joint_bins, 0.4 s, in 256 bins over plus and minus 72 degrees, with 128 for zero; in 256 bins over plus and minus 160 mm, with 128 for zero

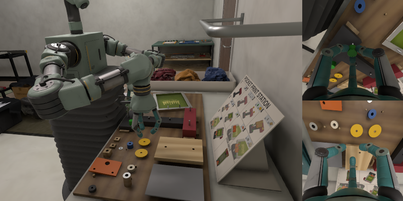R joints 69 61 -63 109 -142 125 115, 452 -355 142, 0 0 -100, 41 91 0, 38, tips 0 -27 147, 24 13 146, -23 13 147. L joints 72 9 -85 122 -148 126 138, 325 -22 94, 0 0 -100, 31 95 0, 19, tips 0 17 146, 16 -9 146, -16 -9 146. Torso joints 330. Base. Camera 623 -947 521, -21 90 -39, 98 21 -6

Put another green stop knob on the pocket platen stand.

128 128 128 128 128 128 128 69 128 128 128 128 128 128 128 128 128 127 128 127 127 127 127 128 8 128 128 128 128 128 128 128 128 128 128 128 128 128
